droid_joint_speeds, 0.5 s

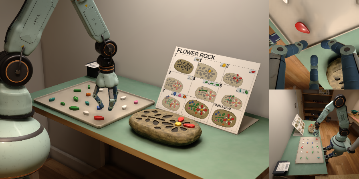R joints 19 17 130 5 25 33, 325 -121 78, 0 -1 -100, 55 -83 0, 34, tips 0 -25 147, 22 13 147, -22 13 147. Torso joints 260. Base. Camera -817 -1281 753, 70 62 -35, 66 -75 0

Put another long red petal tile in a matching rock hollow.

[-0.21, 0.06, 0.19, -0.02, -0.27, 0.35, 0.76, 0.000, 0.000, 0.000, 0.000, 0.000, 0.000, 0.000, 0.000, 0.000, 0.000, 0.000, 0.000, 0.000]
